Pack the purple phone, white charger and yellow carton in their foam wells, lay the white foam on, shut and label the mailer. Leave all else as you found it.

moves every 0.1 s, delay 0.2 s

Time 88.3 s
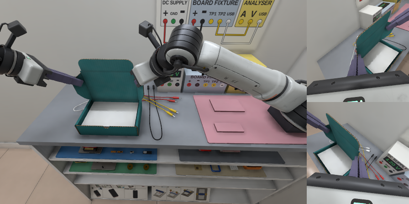C541 R486569362460569561581494559003e582548308 L434569363541569560579506439002e381566267

R497503494502518501500 L502503494502483498500
R497504493502518502500e475492505 L501503494502482498500
R497506491502518503500e475488504 L502505492502482498500
R497507490502517503500e475487503 L502507491502483498500e508511502
R497510487502516503500e475489502 L502510488502483497508
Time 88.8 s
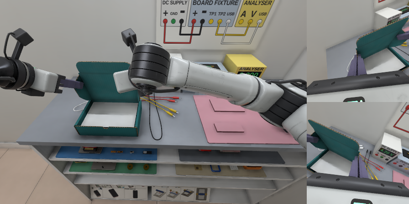C541 R485569359484563576597495524003e567545311 L435569359518563575596505473002e381570263

R497514484502515504500e477491501 L502514485501484496500
R498518482501511505500e484496500 L501517483500489496508
R498522481498507504500e491497500 L501521482498494497500
R499525482496502502496e496496500 L500524483
R499526484e498495500 L500525485497499500500
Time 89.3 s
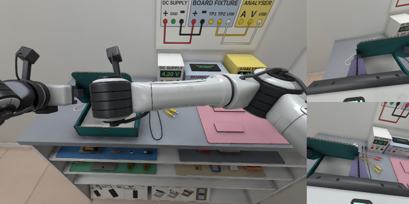C541 R484573352501557582600501499004e557541312 L435573352501558582600500499003e384576261

R500523488497498500500e501499500 L499522489497501501500
R500518493498498499508e500496500 L499517494499502502500
R500516495501497497500 L498515496503502504500
R501517496502496495508e496490500 L498515497504503505500
R501513498500497496500e498490500 L499511498502502504500
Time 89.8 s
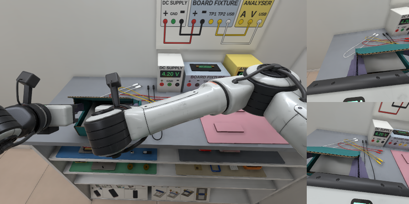C541 R484582345502556583600501497003e554538312 L435582346501558582600499499003e380579252

R500507500e500495500
hold
hold
L500501501500500500500
hold
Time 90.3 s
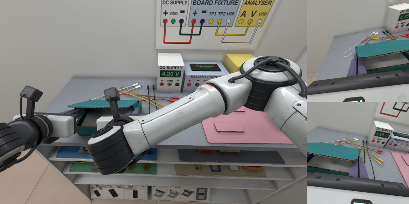C541 R484586344502553585600496500003e552535311 L435586344501554584600504496003e378579246

hold
L500501501500500500514
L500501501500500500511
hold
hold
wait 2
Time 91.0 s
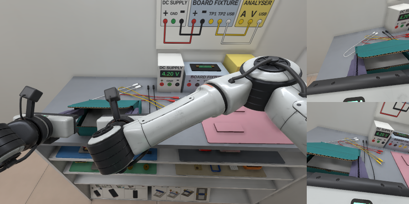C541 R484586344501553585600496501003e552535311 L435586344501554584600504496004e378579246

hold
hold
L500498495495503498503
L499496489490507497506
L499494484487510496500
L499494481487511495509
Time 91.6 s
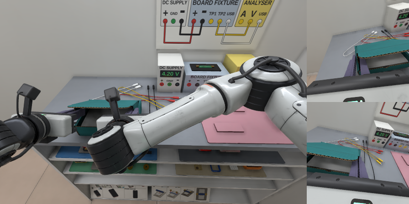C541 R484586344501553585600496501003e552535311 L435586343505558581600502493014e377578246

L497492480487512494500
L493491480488513494505
L483490483490514494500
L475487489492514493517
L478471497493512492500
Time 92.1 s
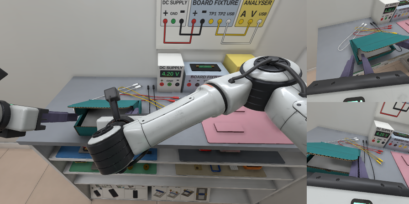C541 R484586344501553585600496501003e552535311 L431581331529574561594487470028e366558236

L488458504493510492519
L501457510493510492500e513517549
L512465516493510493508
L526485523494508495500
L536504529495506496508
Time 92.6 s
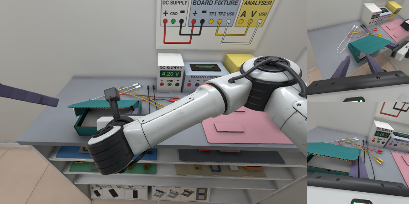C541 R484586344502553585600496500003e552535311 L427562334551574543583469454072e369557250

L540515532496505496500
L539516532497504497507
L539516532497504497500
L539516532497504497508
L539516532498503497500
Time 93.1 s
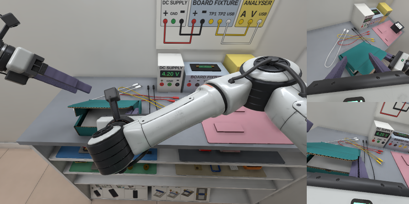C541 R484586344502553585600496500003e552535311 L447567351560573531576460448087e384561273

L539516532498503496505
L536518527498503497500
L531521520498502498500
L524525510
L518527502500500499500
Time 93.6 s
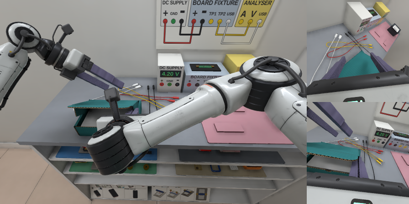C541 R484586344501553585600496501003e552535311 L465575364566572523570453445100e397562286

L512524498
L508520497
L504517497
L501514497
L499508499
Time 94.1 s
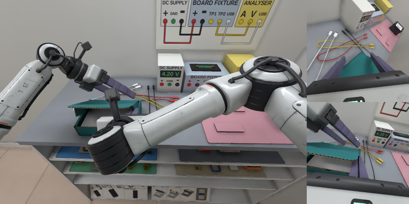C541 R484586344501553585600496501003e552535311 L473587365567571522569452445100e402568286

hold
hold
hold
R500502501499500500514
R500502501499500500511
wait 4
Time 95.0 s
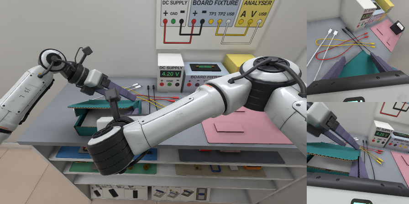C541 R484586344502553585600496500003e552535311 L473589364567571522569452446100e402570285

hold
hold
hold
hold
R500498495495496502503e512490501
R500496488490492504506e521482501 Le502503499
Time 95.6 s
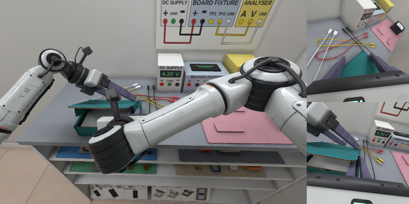C541 R484587344502553585600496501014e552535311 L473590364567571522569452446100e402570285

R500495483488490505500e528484500
R500494481487489505509
R502491481487489505500
R505491480489488506503
R514493483491488507500
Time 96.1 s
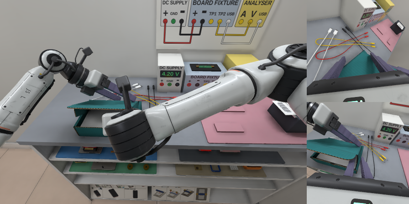C541 R484584336484568572599506516023e568529311 L473590364567571522569452446100e402571285

R521495487493488508500 L501500500
R517496493493491511500
R507497497492495514496
R500498499491497515500
R497497500492498515494
